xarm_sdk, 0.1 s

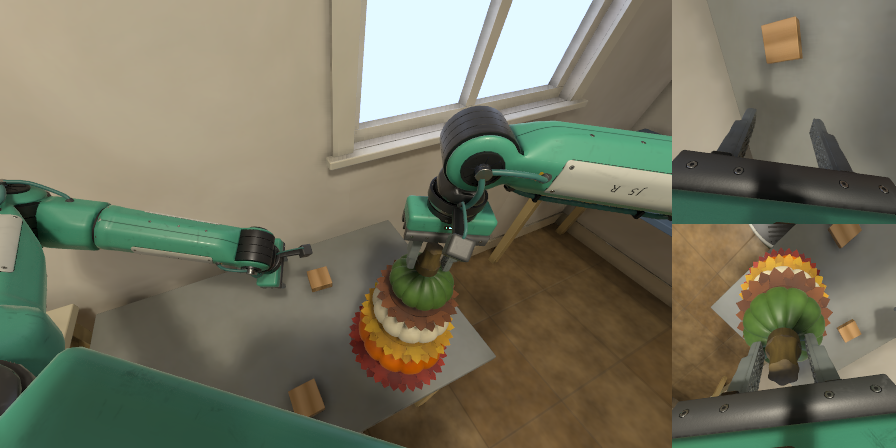R 427 -63 427, 0 0 -100, -15 99 0, 46. L 496 262 175, 37 1 -93, -91 -22 -36, 61. Base. Camera 133 21 792, 67 17 -72, 24 -97 0
right.set_servo_cartesian([426.8, -63.3, 426.8, 180.0, 0.0, -171.5])
right.set_gripper_position(357)
left.set_servo_cartesian([495.5, 261.7, 175.2, -158.6, -3.9, -78.0])
left.set_gripper_position(472)
base.move(0.0, 0.0, 0.0)

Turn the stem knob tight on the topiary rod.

right.set_servo_cartesian([427.3, -63.7, 427.1, 180.0, 0.0, -165.0])
left.set_servo_cartesian([495.4, 261.5, 175.4, -158.6, -3.8, -78.0])
base.move(0.1, -0.1, 0.0)
